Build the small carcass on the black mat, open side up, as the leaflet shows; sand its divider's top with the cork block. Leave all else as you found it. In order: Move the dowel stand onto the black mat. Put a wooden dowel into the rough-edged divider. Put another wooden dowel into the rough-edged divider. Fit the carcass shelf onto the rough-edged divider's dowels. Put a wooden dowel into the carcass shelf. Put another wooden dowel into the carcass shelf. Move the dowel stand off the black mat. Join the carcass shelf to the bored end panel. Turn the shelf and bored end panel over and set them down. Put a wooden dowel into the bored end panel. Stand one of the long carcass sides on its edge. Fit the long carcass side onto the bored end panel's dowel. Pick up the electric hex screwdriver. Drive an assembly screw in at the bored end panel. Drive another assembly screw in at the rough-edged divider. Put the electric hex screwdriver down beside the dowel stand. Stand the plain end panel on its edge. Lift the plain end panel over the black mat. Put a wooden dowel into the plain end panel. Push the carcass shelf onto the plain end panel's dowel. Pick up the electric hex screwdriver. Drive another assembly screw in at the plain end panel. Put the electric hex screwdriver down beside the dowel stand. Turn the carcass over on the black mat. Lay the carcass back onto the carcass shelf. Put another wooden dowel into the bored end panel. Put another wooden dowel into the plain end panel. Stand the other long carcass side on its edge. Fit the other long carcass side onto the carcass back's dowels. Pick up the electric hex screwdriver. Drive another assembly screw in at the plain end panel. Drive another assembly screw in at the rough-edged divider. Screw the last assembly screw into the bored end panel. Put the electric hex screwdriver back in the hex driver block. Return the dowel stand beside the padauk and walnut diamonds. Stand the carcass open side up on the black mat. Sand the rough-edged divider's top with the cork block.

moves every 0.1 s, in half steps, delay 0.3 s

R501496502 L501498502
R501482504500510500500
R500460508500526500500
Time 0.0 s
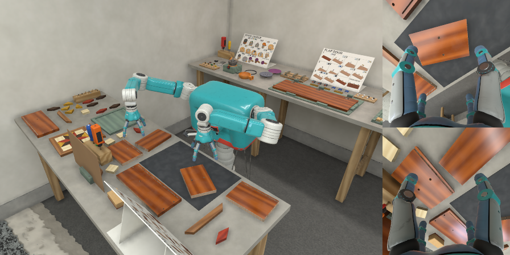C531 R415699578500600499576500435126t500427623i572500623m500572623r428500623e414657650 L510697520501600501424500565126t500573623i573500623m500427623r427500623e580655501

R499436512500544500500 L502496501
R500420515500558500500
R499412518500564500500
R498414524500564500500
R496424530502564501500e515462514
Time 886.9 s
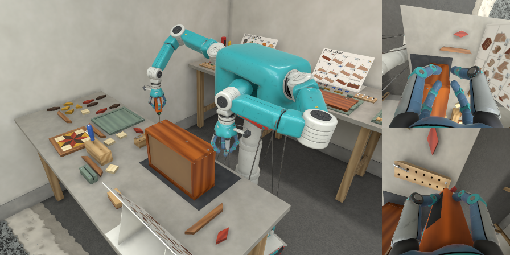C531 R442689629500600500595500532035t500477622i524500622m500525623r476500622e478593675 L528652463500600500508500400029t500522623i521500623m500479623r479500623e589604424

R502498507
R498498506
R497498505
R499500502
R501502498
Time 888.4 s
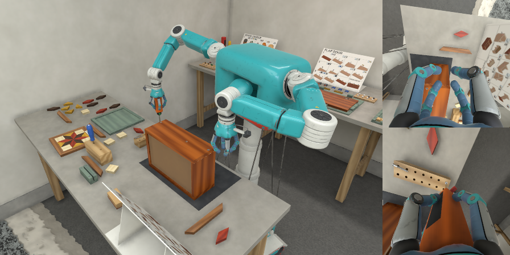C531 R443690629500600500595500532035t500477622i524500622m500525623r476500622e479593675 L528652463500600500508500400029t500522623i521500623m500479623r479500623e589604424

hold
hold
hold
hold
hold
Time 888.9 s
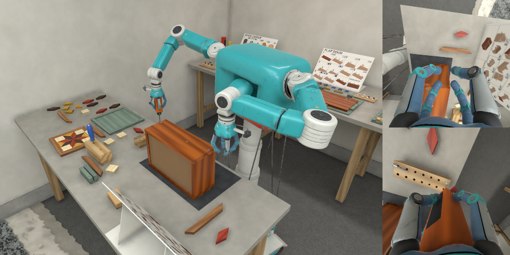C531 R443690629500600500595500532035t500477622i524500622m500525623r476500622e479593675 L528652463500600500508500400029t500522623i521500623m500479623r479500623e589604424

hold
hold
hold
hold
hold
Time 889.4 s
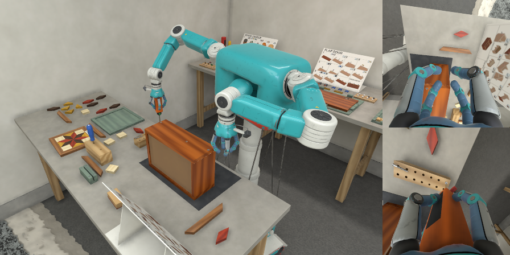C531 R443690629500600500595500532035t500477622i524500622m500525623r476500622e479593675 L528652463500600500508500400029t500522623i521500623m500479623r479500623e589604424

hold
hold
hold
hold
hold
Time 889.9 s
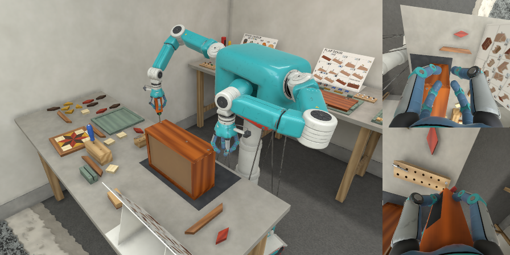C531 R443690629500600500595500532035t500477622i524500622m500525623r476500622e479593675 L528652463500600500508500400029t500522623i521500623m500479623r479500623e589604424

hold
hold
hold
hold
hold
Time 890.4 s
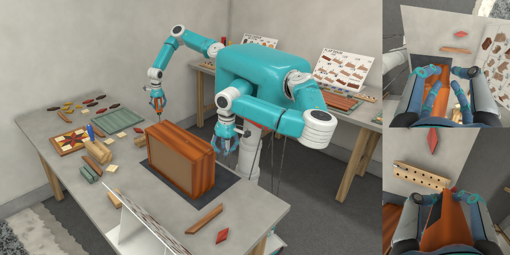C531 R443690629500600500595500532035t500477622i524500622m500525623r476500622e479593675 L528652463500600500508500400029t500522623i521500623m500479623r479500623e589604424

hold
hold
hold
hold
hold
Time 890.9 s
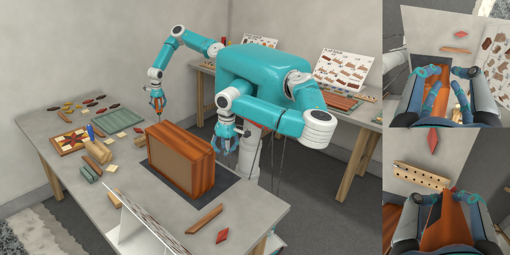C531 R443690629500600500595500532035t500477622i524500622m500525623r476500622e479593675 L528652463500600500508500400029t500522623i521500623m500479623r479500623e589604424

hold
hold
hold
hold
hold
